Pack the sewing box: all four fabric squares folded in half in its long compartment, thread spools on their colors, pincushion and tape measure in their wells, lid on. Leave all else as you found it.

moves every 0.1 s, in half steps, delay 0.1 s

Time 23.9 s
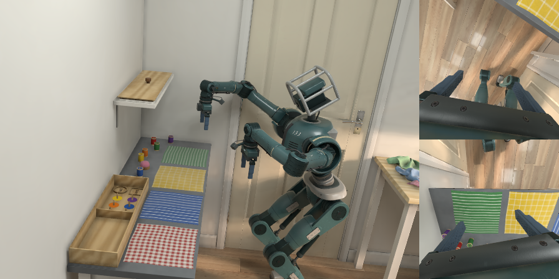C522 R508692781500600501519501402110e562649832 L561716695501600501481500598110e601672632

hold
R500500500500502500500
R498500499500506500500 L499500502500498500500
R498502499500512500500 L495500503500494500500
R497504498500518500496 L494500505500492500496
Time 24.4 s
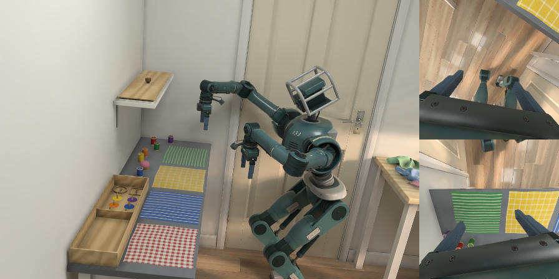C522 R508693781500600501514501401110e562649832 L561716695501600501479500598110e600672632

R497506498500524500500 L491500508500488500500
R495506496500532500497 L487500510500484500497
R494508495500540500500 L486500512500482500500
R492510497500546500496 L485500513500478500496
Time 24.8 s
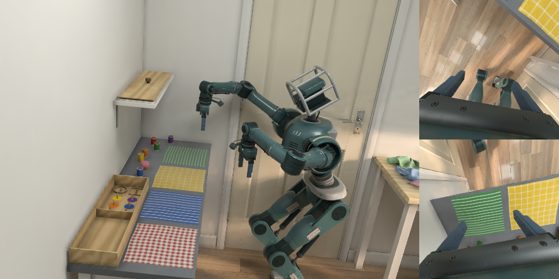C522 R507694780500600501490501400103e562649831 L558716698501600501469500595103e598672634

R491510495500554500500 L481500515500474500500
R489512494500564500496e500494487 L478500518500470500496
R491512493500570500500e500492487 L475500519500468500500
R491512493500572500496e497496488 L474500520500466500496
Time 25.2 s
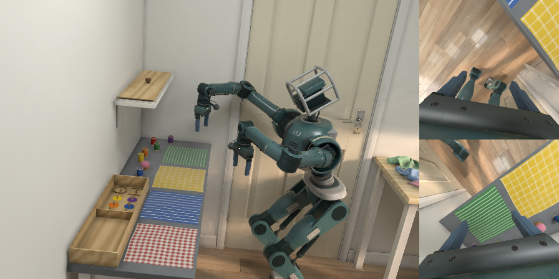C522 R505696779500600501446501416095e561649828 L554716701501600501448500586095e594671639

R488514493500572500500e497498488 L474498523500466500500
R488516493500574500496e497498485 L473500522500466500496
R489514491499574502500e498496486 L474500520500466503500
R489512491499574502495 L474500520500466503495
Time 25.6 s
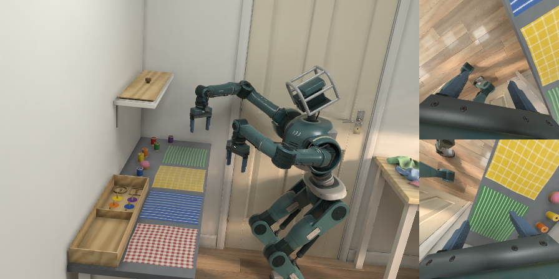C522 R502700778500600500410500457087e561648825 L548716706501600500428500569087e589670644

R488512493500574500500 L474498523500466500500
R488516493500576500496 L473500522500466500496
R489516491500576500500 L473500522500464500500
R489512491500574500496 L473500522500464500496
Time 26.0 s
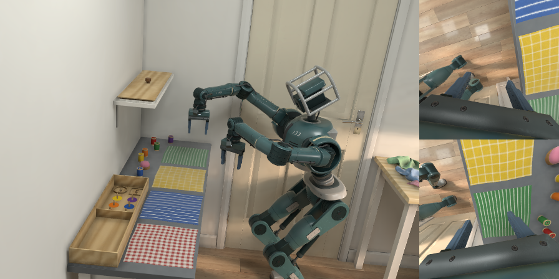C522 R500703776500600500401500513078e560648821 L542716711501600500412501547078e585669650

R488514493500574500500e491510488 L474500523500466500500
R489516494500576500496 L474500520500466500496
R489514494500576500500 L474498520500466500500
R489512491500574500495e490512490 L473498522500466503495
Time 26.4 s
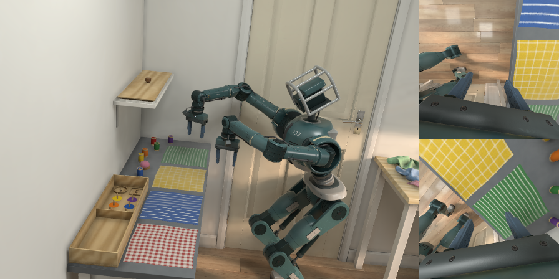C522 R497706774500600500424500565070e558650818 L536716715501600500403501523070e581668656

R489514491500574500500e490514490 L474500523500466503500
R488516493500576500496 L474500523500466500496
R488514493502574501500 L474500520500466500500
R488514493502574501496e492516491 L473500522500464500496
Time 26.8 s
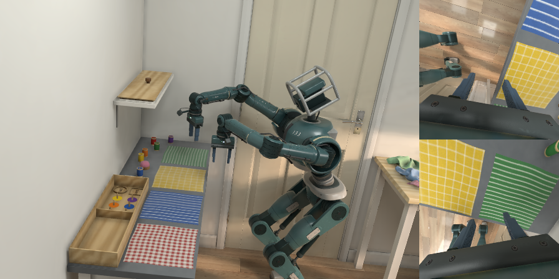C522 R495709773500600501470499595061e556652815 L530716720501600500400501497061e578667663

R489514491500576500500e492516491 L473500522500464500500
R489514494500576500496 L474500523500466500496
R489512491500574500500 L476500522502466501500
R491514493500570500497e493514489 L475500519502468501497
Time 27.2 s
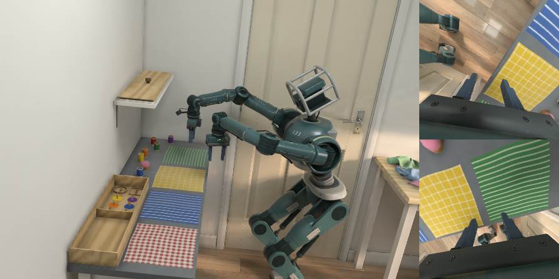C522 R492712771500600501526499597053e555655812 L524716725501600501405501470053e575667670

R489514494500564500500e493516492 L476500517499470502500
R491512495500558500500 L479500517499474502500
R492508494499550502500 L483500515500478500500
R494506495499542502497 L486500512500480500497
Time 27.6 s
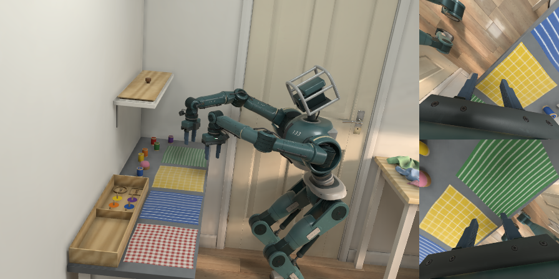C522 R490714769500600500565500576050e554657810 L519716728501600501413501451050e574667677

R494506498500534500500 L489500511500484500500
R497506498500526500500 L489500507500488500500
R498504499500518500500 L494500505500492500500
R498502499500512500500 L496500505500496500500
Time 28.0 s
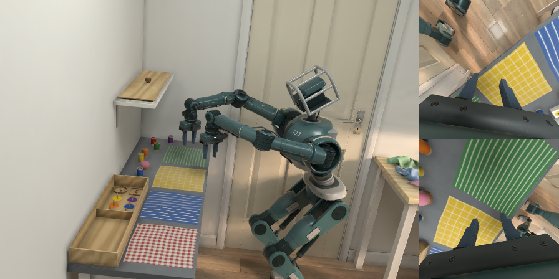C522 R490716769500600500580500561047e553657809 L517716730501600501418501443047e573667680

hold
R500500500500502500500 L500500500500498500500
R500500500
hold
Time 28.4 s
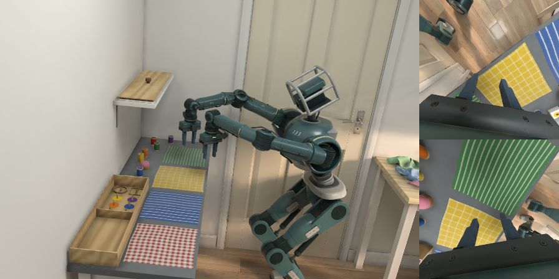C522 R489716769500600500581500558047e553658809 L517716730501600501419501442047e573667680

hold
B501502497
B505505489
B510511479
B515516468
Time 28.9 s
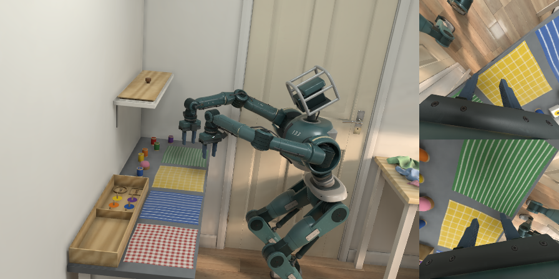C522 R489716771500600500583500555047e554658809 L515716732501600500417501444047e569667680

B519521458
B522525450
B526528443
B529530437
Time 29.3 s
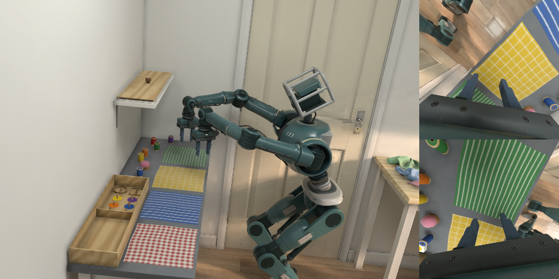C522 R486716783499600500591500542047e556658811 L506716740501600500410501457047e552667681

B531532434
B532534430
B532533431
B532533431
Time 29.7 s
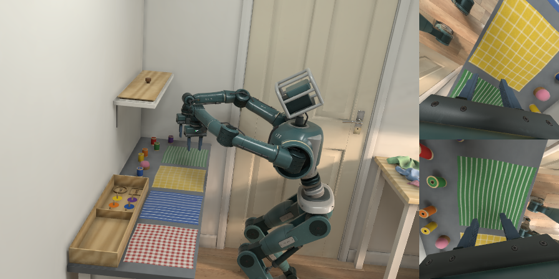C522 R484716800500600500597500523047e558658813 L495716753501600500403501477047e528667686

B530532434
B528530438
B526527444
B522523452
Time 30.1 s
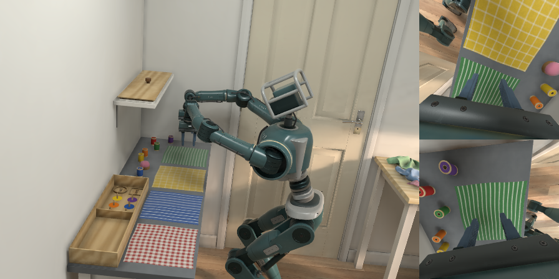C522 R486716815500600500600500504047e561658814 L488716768501600500400501496047e507667696

B517519461
B513515470
B509510480
B504504491
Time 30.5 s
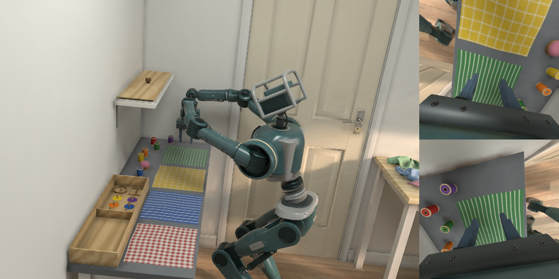C522 R488716823500600500600500494047e563658814 L485716775501600500400501506047e497667702

hold
hold
hold
hold
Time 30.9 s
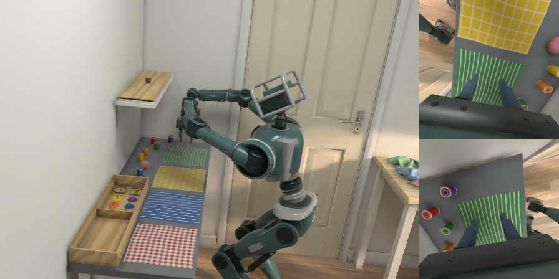C522 R488716823500600500600500494047e563658814 L485716776501600500400501506047e497667702

hold
R500506500 L500506500
R500514500 L500514500
R500528500 L498528499
R501538498 L498538499
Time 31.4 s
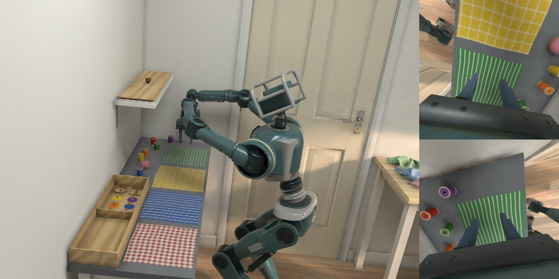C522 R488719823500600500600500494047e563659815 L485719776501600500400501506047e497668702

R501546498 L500546497
R500548497e500528513 L500548497
R500550497500502500500e499534514 L500550497500502500500
R500550500e498526509 L498550499
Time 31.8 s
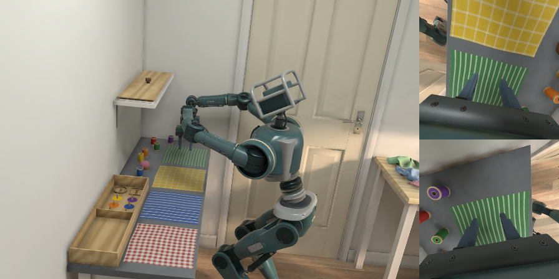C522 R488729822500600500600500493047e563664817 L485729775501600500400501506047e495673701

R501550498 L498550499
R500550497 L498548499500500503500
R500546497 L500546500
R500542497 L501540498
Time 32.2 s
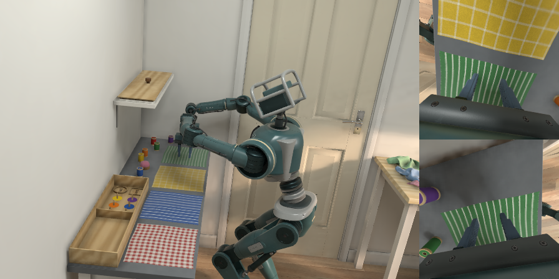C522 R488740822500600500600500493047e562669818 L485740775500600500400500507047e494679701

R498530499 L501530498
R500518500 L498518499
R500508500 L500508500
hold
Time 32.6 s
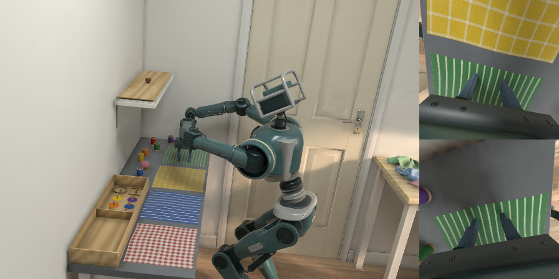C522 R488745822500600500600500493047e561671818 L485745775500600500400500507047e494681701

L500500500
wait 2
R500502500 L500504500
R500504500 L500506500
R500508500 L500508500
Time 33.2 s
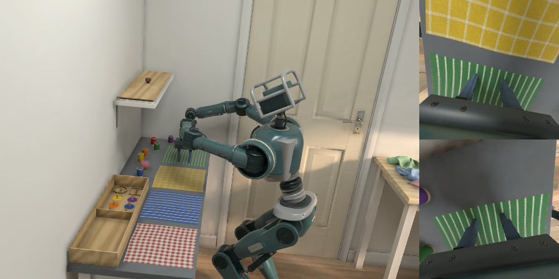C522 R488745822500600500600500493047e561672818 L485745775500600500400500507047e494681701

R500508500 L500508500
R500508500 L500508500
R500508500 L500506500
R500510500
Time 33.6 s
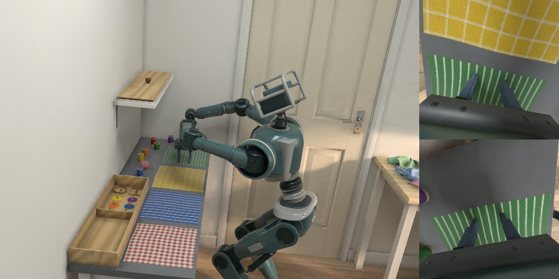C522 R488746822500600500600500493047e561672818 L485746775500600500400500507047e494682701

L500508500
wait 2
R500510500500500500490 L500508500500500500490
R500510500500500500490 L500508500500500500490
R500510500500500500490 L500506500499500502490
R500510500500500500490 L497506500499500502490
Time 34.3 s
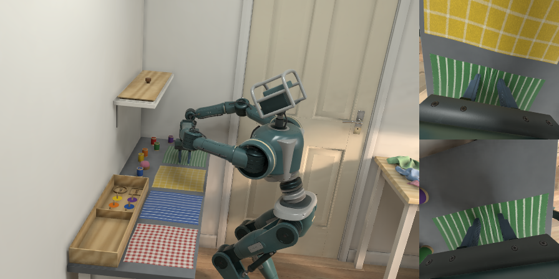C522 R488746822500600501600500493037e561672818 L485746775500600500400500507036e494682701

R500510500500500500490 L497508500500500500490
R499510502499500502490 L497508500500500500490
R499510502497500500490 L497506500499500502490
R499510502498500499490 L498506499499500502490
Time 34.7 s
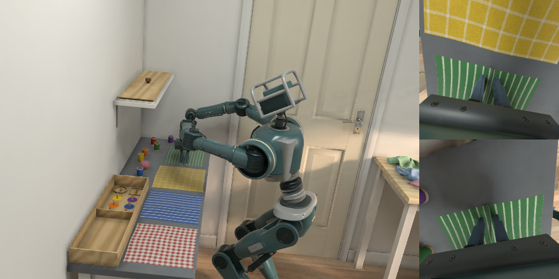C522 R488746822500600500600500493019e561672818 L485746775500600500400500507018e494682701

R499510502500500500490 L497506500500500500491
R500510500500500500494 L496506499500500500495
R503510500500500500495
R503510500
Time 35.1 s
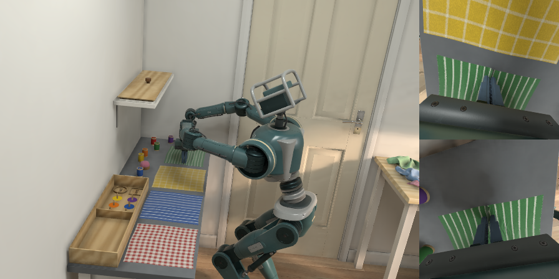C522 R488746822499600500600501493005e561672818 L485746775500600500400500507002e494682701

hold
hold
R502510501500500497490
hold
hold
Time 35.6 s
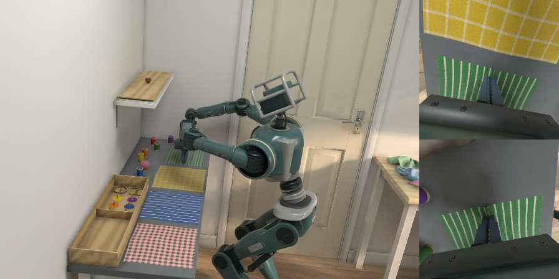C522 R488746822499600500600501493003e561672818 L485746775500600500400500507002e494682701

hold
hold
hold
hold
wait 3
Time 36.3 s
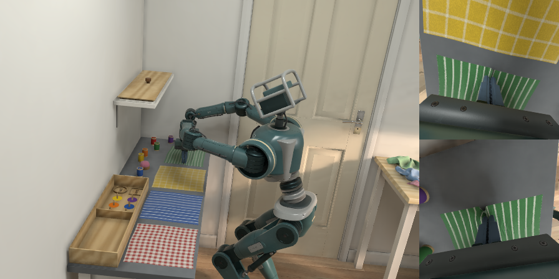C522 R488746822500600500600500493002e561672818 L485746775500600500400500507002e494682701

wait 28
R502508501 L500504500
R502504501 L500500500
R502496501 L500492500
R502486501 L500482500
R502474501 L501472498
R500466500 L501468498
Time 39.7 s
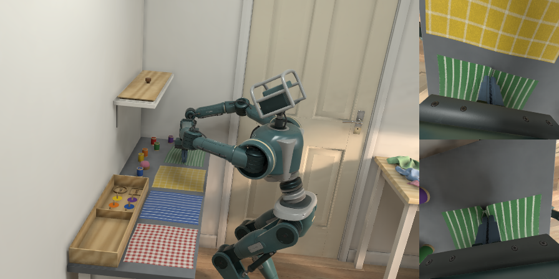C522 R488744822500600500600500493002e561671818 L485744775500600500400500507002e494680700

R500460500 L500462500
R502460501 L500460500
R503460500 L503458500
R503458500 L501458498
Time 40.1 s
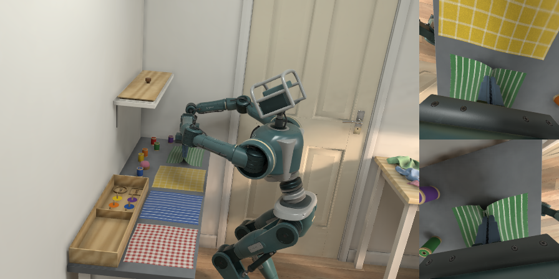C522 R489735822500600500600500493002e563666818 L485735775500600500400500507002e494676700

R502458501 L501460498
R502460501 L500460500
R502460501 L502460501
R500458500 L503460500
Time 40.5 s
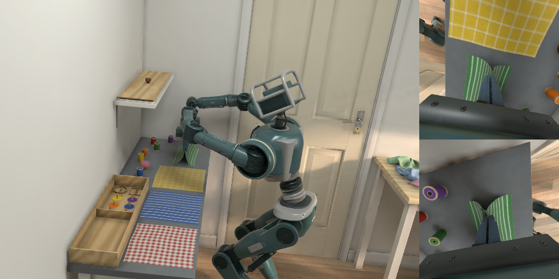C522 R489726822500600500600500493002e564662817 L485726775500600500400500507002e495671700

R501458498 L501458498
R501460498 L501460498
R502460501 L503460500
R502460501 L503460500
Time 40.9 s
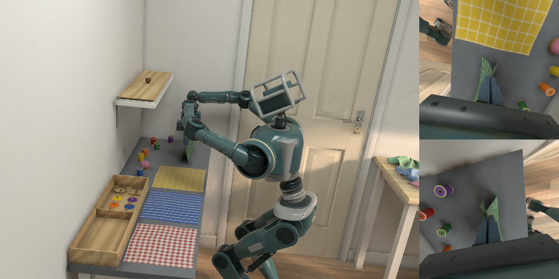C522 R489717822500600500600500493002e564659816 L486717775500600500400500507002e496667700

R502462501 L500462500
R501466498500500500500 L500466500
R500472500 L501472498
R502476501 L501476498
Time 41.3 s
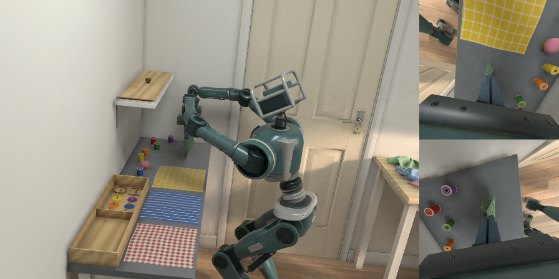C522 R489709822500600500600500493002e564656815 L486709775500600500400500507002e498663701

R500486500 L500486500
R500492500 L500492500
L500496500
hold
